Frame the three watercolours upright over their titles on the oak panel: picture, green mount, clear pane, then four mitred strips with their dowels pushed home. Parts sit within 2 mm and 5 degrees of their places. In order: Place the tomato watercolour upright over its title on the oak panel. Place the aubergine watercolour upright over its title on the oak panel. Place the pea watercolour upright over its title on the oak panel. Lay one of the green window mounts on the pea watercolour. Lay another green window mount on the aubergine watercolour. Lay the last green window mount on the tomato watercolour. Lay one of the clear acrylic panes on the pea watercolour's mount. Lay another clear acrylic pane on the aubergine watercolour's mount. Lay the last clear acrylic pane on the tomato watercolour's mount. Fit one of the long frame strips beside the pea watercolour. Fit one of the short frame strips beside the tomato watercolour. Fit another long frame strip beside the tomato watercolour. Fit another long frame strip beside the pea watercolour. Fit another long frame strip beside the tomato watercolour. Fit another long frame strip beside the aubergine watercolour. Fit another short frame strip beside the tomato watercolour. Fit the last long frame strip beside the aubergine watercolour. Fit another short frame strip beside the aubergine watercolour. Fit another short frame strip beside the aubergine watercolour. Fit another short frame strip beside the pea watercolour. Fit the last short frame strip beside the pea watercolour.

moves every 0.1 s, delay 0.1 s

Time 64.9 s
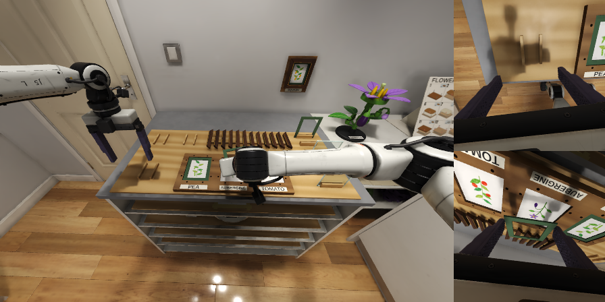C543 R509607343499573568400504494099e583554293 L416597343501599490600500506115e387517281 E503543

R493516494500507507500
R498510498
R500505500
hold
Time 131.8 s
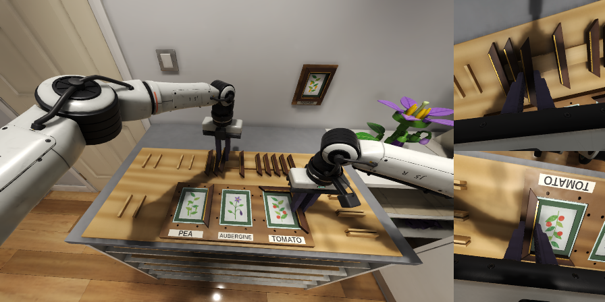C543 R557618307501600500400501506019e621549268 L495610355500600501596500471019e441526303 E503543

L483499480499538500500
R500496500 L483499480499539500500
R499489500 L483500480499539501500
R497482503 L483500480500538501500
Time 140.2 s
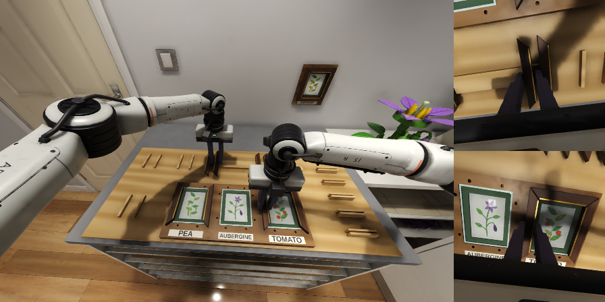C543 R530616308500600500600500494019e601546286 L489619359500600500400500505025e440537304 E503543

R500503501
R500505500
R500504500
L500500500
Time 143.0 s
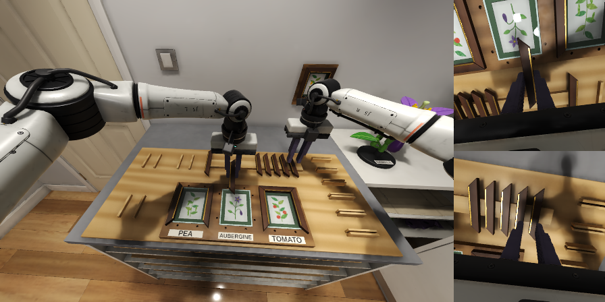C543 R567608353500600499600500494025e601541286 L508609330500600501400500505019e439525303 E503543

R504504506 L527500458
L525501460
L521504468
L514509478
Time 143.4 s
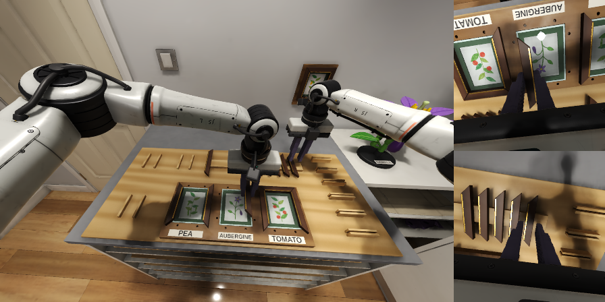C543 R568609355500600500600500494025e600542287 L519610313500600501400500505019e447524303 E503543

L508511487
L503509495
L500506500
hold
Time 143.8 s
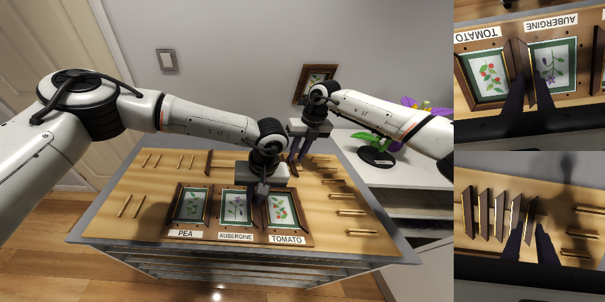C543 R568609355500600500600500494025e600542287 L521614310500600500400500505019e449526303 E503543

hold
hold
R500505500 L500502500
R500510500 L501505500
R500514500 L500506500
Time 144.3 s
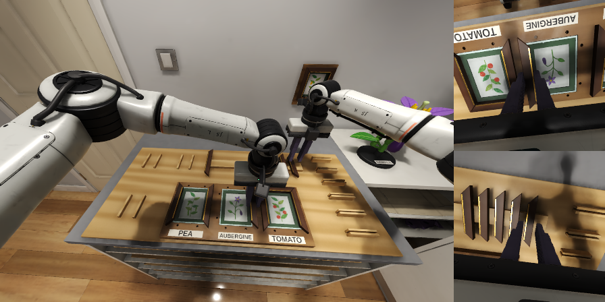C543 R568611355500600500600500494025e600543287 L521615310500600500400500505019e449527303 E503543

R500516500500499500500
R500514500 L500502500
R500510500 L501502500
R500507500 L501502500
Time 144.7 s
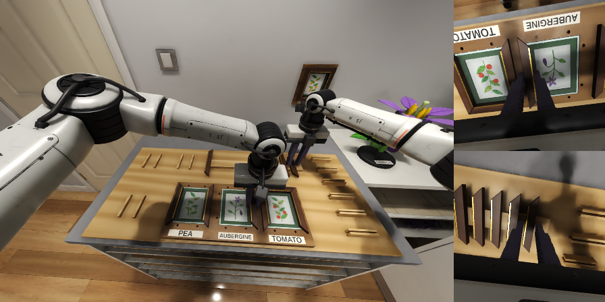C543 R568617355500600500600500495025e600545287 L521616310500600500400500505019e449528303 E503543

R500506500500500500483 L501503500
L500504500
L500505500
L500504500
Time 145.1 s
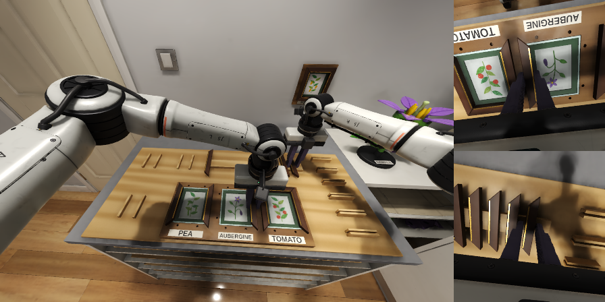C543 R568619355500600500600500495025e600546287 L521617310500600500400500505019e449529303 E503543

hold
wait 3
L500502500500500500510
L500502500500500500506
hold
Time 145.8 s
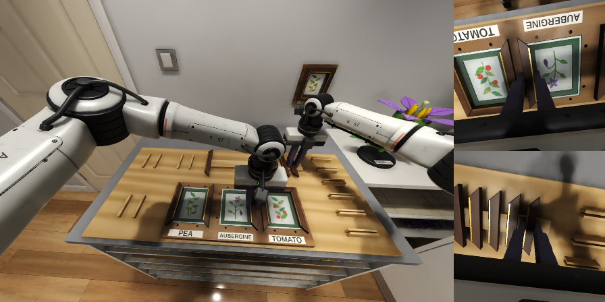C543 R568619355500600500600500495019e600546287 L521618310500600500400500505019e449529303 E503543

hold
hold
hold
R500497500 L500497500
R500493500 L500492500
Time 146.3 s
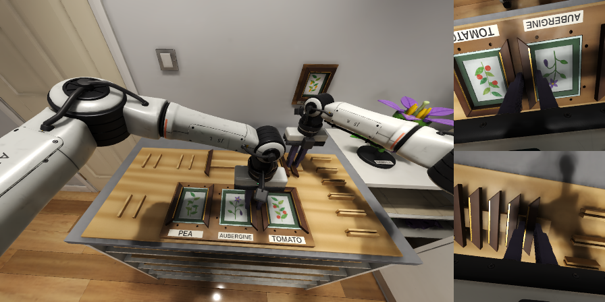C543 R568618355500600500600500495019e600546287 L521618310500600500400500505025e449529303 E503543

R499487498500502500500 L499485502
R498481494499505500500 L496479504e494487499
R494481485499510500500 L490479511e489486499
R489486473500519500500 L483485522
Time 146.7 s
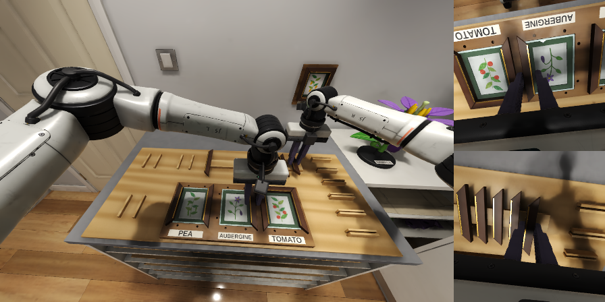C543 R567611351500600500599500487019e602543285 L519610312500600500400500505025e446524303 E503543

R485492463500526500500 L476491530
R483496457499530501500 L470496536
R482499453499533501500e518499485 L467499539
R481500452499534500500e516498486 L467500540
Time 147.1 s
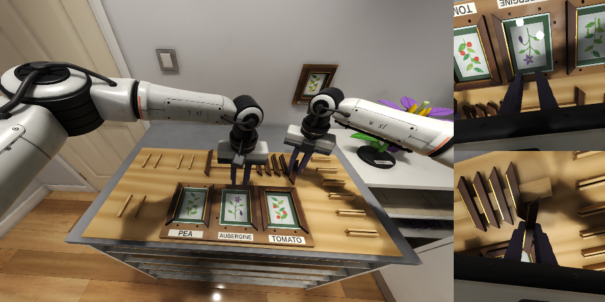C543 R560609333500600501584500445019e611542279 L506608327500600500400500505025e437524303 E503543

R481499453499533500500 L468500540
R481500453499533501500 L467500540
R481500452499534501500 L467499541
R481499452499534501500 L468499540
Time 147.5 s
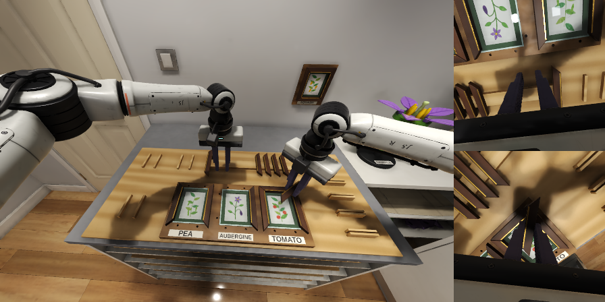C543 R551608313500600501546501411019e616543274 L492607345500600499400500505025e431527303 E503543

R482500454499532500500 L471501536
R483502457499530500500 L476504530
R485505465499525501500 L483505522
R490509476499518501500 L491505512
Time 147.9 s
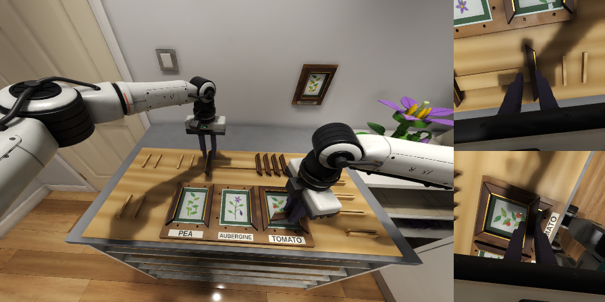C543 R544609294500600501504501400019e616544274 L481609358500600499400500505025e431531303 E503543

R495510486499510500500 L497504504
R498509494499504500500
R499506499
hold
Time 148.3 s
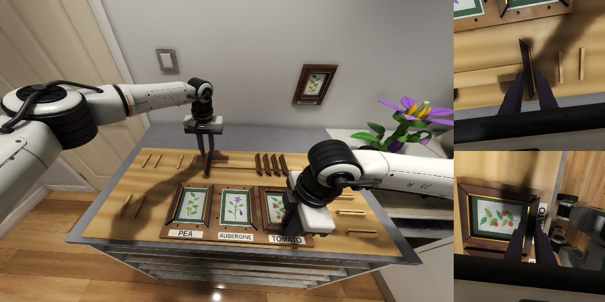C543 R543613291500600500494500400019e616547274 L480610359500600500400500505025e431531303 E503543

hold
hold
R500504500501500500500 L500505501
R500507501e502500499 L501510501
R500507501 L501514500
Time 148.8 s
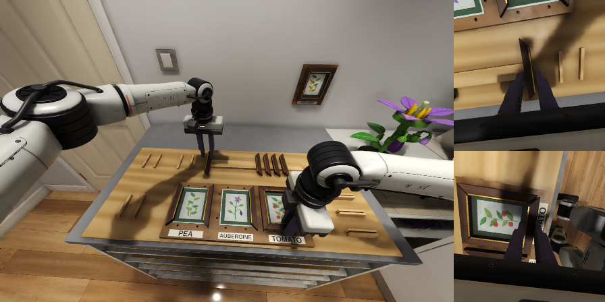C543 R542614291500600500494500400019e616547274 L480611360500600500400500505025e432532304 E503543

R500504502 L501515500
R500503502 L500513500
R500502501 L500510500
R501502500 L500507500
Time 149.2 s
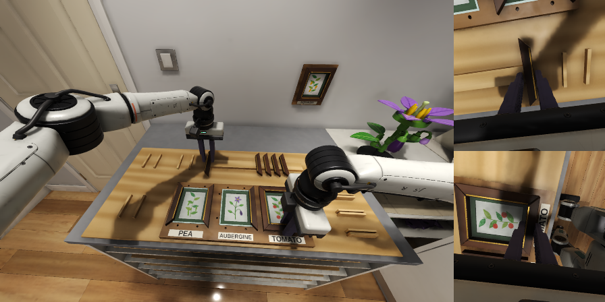C543 R543616291500600500494500400019e616547274 L480617360500600500400500505025e432535304 E503543

R501502499 L500505500500500499483
R500502499
R499503500 L501501500
R500504500
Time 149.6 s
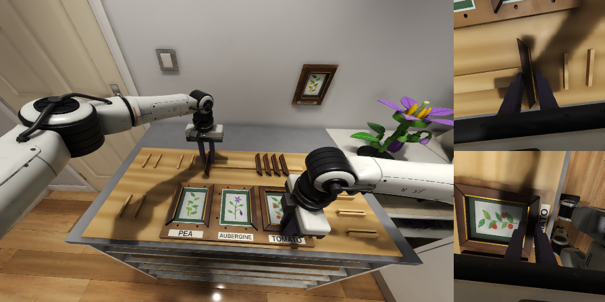C543 R543617291500600501494501400019e616548274 L480619360501600500400501505024e432536304 E503543

R500505500
hold
R500502500
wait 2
R500502500500500500510
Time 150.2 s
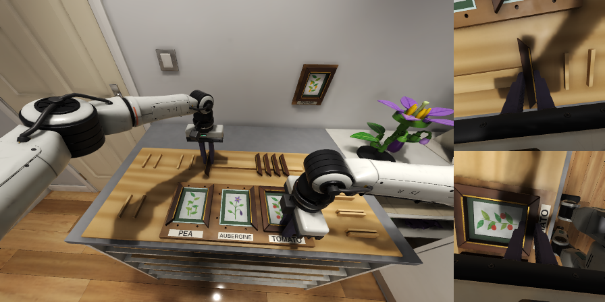C543 R543618291500600500494500400019e616548274 L481619360501600500400501505019e432536304 E503543

R500502500500500500506
hold
hold
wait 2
R500497501 L500497500
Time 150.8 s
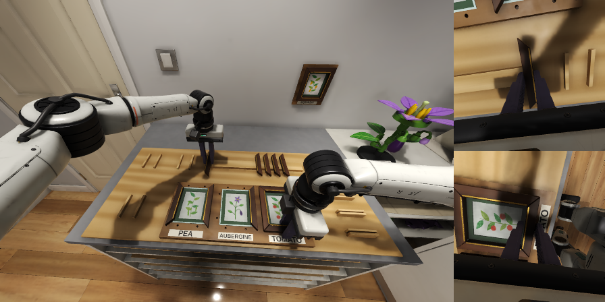C543 R543618291500600500494500400025e616548274 L481619360501600500400501505019e432536304 E503543

R500492501 L500492500
R500485502500501500500 L500485499500497500500
R501479505500504500500 L500479496500493500500
R504480515500511500500 L502480492500485500500
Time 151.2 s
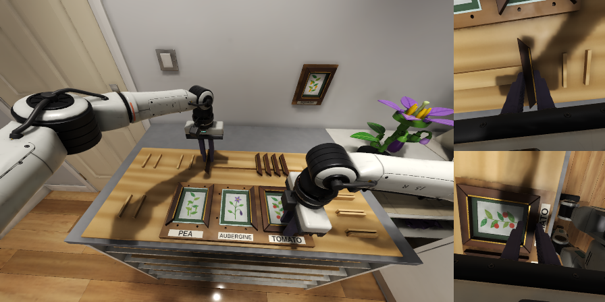C543 R543612292500600500492500400025e616546274 L481612359501600500400501500019e431533303 E503543

R508485529500520500500 L504488486500475500500e493484498
R511492540500528500500 L505495482499467500500e493487498
R512496547500533500500 L505498480499463500500
R512499550500535500500 L506500479499461500500
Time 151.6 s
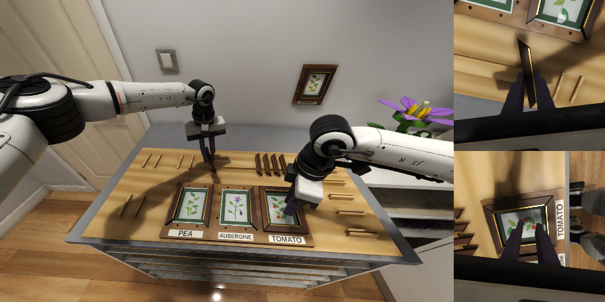C543 R547608309500600500454500411025e614544276 L483609352500600500411500455019e427527303 E503543

R513500551500536500500 L506500478500461500500
R513500551501536500500 L505500478500461500500
R513499551501536499500 L505500479499461499500
R513499551501536499500e482494515 L506499479499460499500
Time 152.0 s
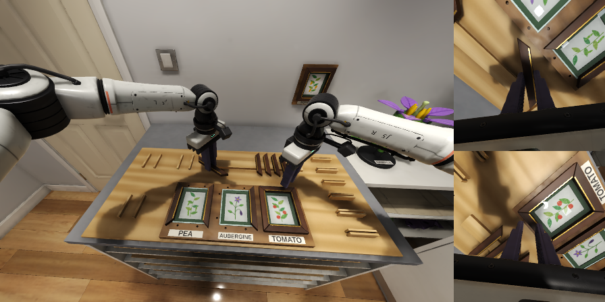C543 R553607331500600499414499449025e608544281 L485609342500600501451501413019e424524301 E503543

R513500552501536500500e479495516 L506500479499460500500e498489497
R513501547501532500500 L506500479499461500500e499488497
R510504539501527499500 L506500479500461500500
R507505529502520499500 L505499479500461500500
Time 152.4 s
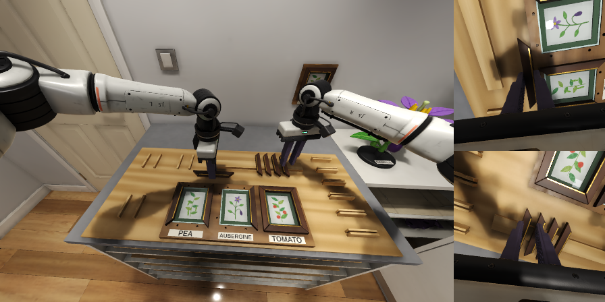C543 R558608351499600499400499496025e598542288 L488609333500600500509500400019e424519300 E503543

R504506516502510499500 L506499478499461500500
R502505506501504499500 L506499478499460500500
L506500479500460500500
L506500480500461500500e504487497
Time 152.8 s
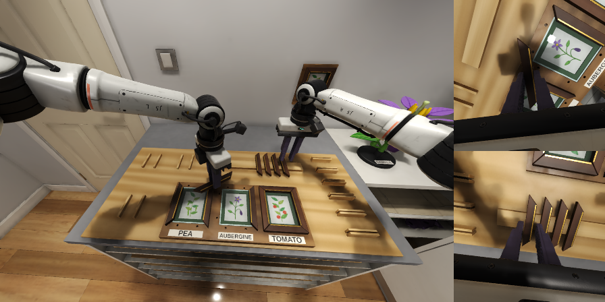C543 R559609355500600500400500506025e595543290 L490608323500600500564500423019e424515299 E503543

L505500479499461500500e506487497
L506500479500461500500e506488497
L506501479500462500500e507487496
L504504483500468500500
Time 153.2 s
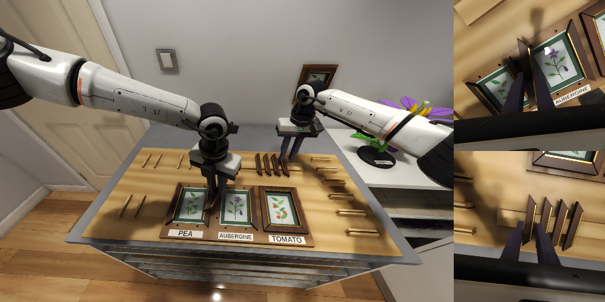C543 R559610355500600500400500506025e595543290 L493609314500600500596500471019e427509298 E503543

L503508488500477500500
L502510493499486500500
L501510497
L500507500
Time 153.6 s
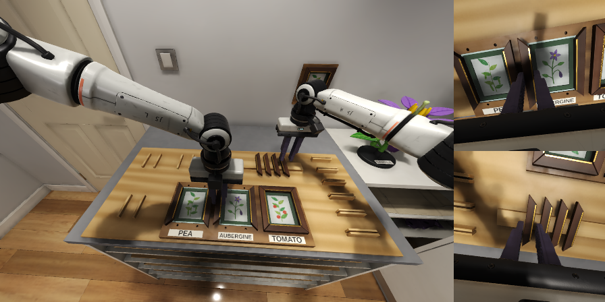C543 R559609355500600500400500506025e595543290 L494612310500600500600500494019e429508298 E503543

L500503500501500500500
hold
hold
hold
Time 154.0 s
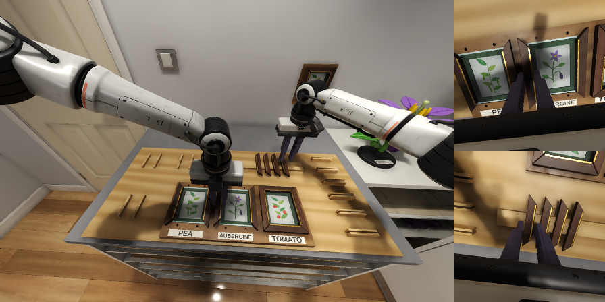C543 R559609355500600500400500506025e595543290 L494613310500600500600500494019e430509298 E503543

R500505500 L500503500
R500509500500500501500 L500506499
R500513500 L501506500
R500515500 L501504500
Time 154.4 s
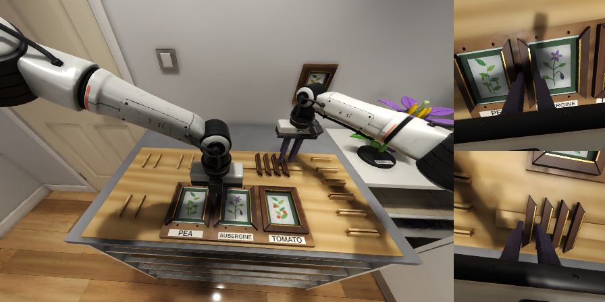C543 R559613355499600500400499506025e596544289 L494615310500600500600500494019e430510298 E503543

R500514500
R500511500 L499502499
R500507500 L499502500499500499500
R500504500500500500483 L500502501
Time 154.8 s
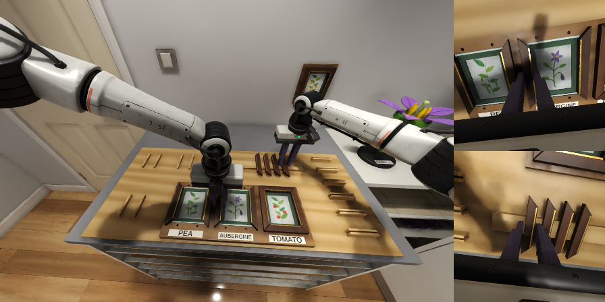C543 R559618355500600500400500506025e595547289 L494616310500600500600500494019e430510299 E503543

R500502500 L500503500
R500501500 L500505500
L500504500
hold
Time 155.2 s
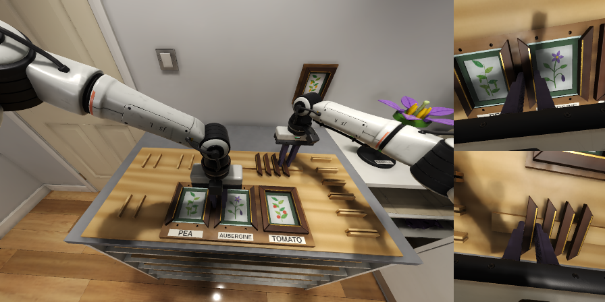C543 R559618355500600500400500506019e595547289 L494617310500600500600500494019e430511299 E503543

hold
hold
hold
L500502500500500500510
L500502500500500500506
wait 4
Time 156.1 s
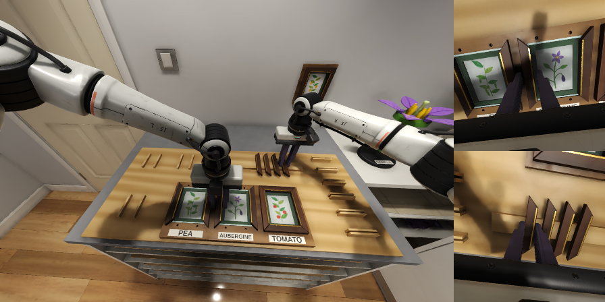C543 R559618355500600500400500506019e595547289 L494618310500600500600500494025e430511299 E503543

R500497500 L500497500
R500492500 L500492500
R497485499500498500500 L498485500
R493480496500494500500 L494479500
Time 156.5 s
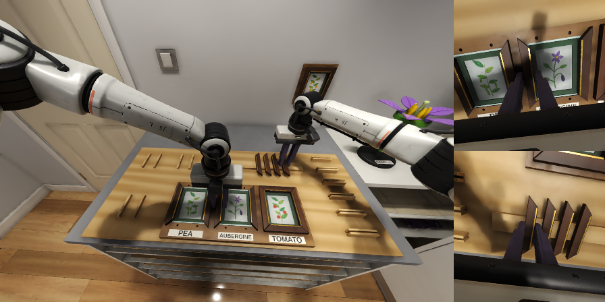C543 R559616355499600500400499505019e595545289 L494615310500600500600500495025e429509298 E503543

R484480491500486500500 L485478502500500500540
R473487485500476500500 L472483503500500500540
R464493481500468500500 L460489504500500500540
R459497477500464500500 L452493505500500501540
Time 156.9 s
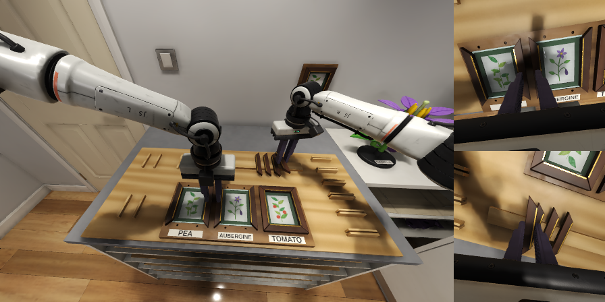C543 R550609350500600500403500478019e595543290 L485607311501600500600499494042e416505294 E503543

R458498476500463500500 L450495506500500501540e458497481
R458499476499463500500 L450495506500500500540e458501479
R457499476499463500500 L449496505500500500524e454512477
R457499476500462500500 L448496505e453522475
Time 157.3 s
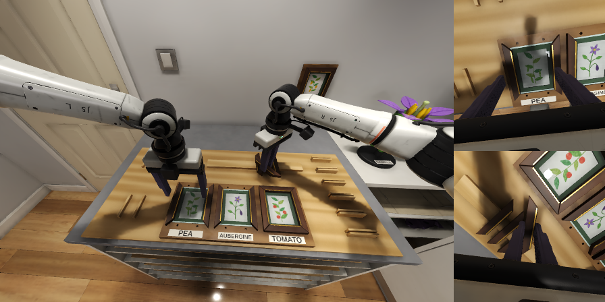C543 R531608340500600500430500428019e588543293 L462605314501600500600499495116e396508284 E503543

R458499477500463500500 L449496506e457523473
R460500478499465500500 L449495506
R466504481499470501500 L449495506e469517471
R476508487500478501500 L449495506e472520471
